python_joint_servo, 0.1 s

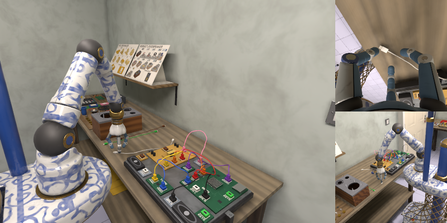R joints -39 35 2 116 -1 28 89, 371 273 42, -1 2 -100, 67 -74 -2, 54, tips 0 -39 146, 28 16 148, -29 17 148. Torso joints 565. Base. Camera 17 -637 588, 57 75 -33, 80 -60 2
arm.servo_j([-0.676, 0.614, 0.041, 2.026, -0.011, 0.493, 1.554])
arm.gripper.move(0.054)
arm.move_thumb(0.000, -0.039, 0.146)
arm.move_index(0.028, 0.016, 0.148)
arm.move_middle(-0.029, 0.017, 0.148)
torso.move(0.565)
base.move(0.000, 0.000, 0.000)

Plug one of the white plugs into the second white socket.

arm.servo_j([-0.678, 0.645, 0.039, 2.024, -0.011, 0.464, 1.553])
arm.gripper.move(0.046)
arm.move_thumb(0.000, -0.039, 0.147)
arm.move_index(0.022, 0.012, 0.149)
arm.move_middle(-0.023, 0.013, 0.149)
